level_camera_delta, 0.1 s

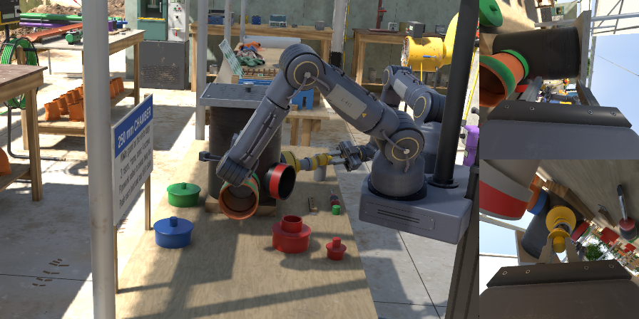R 364 637 2067, -90 3 -44, 36 64 -68, 22. L 22 465 1597, 8 0 100, 17 -98 -1, 69. Base. Camera 1420, 1 30 95, 100 -4 0

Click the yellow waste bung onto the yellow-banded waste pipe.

R497507491499500503478 L500500500 B500500500
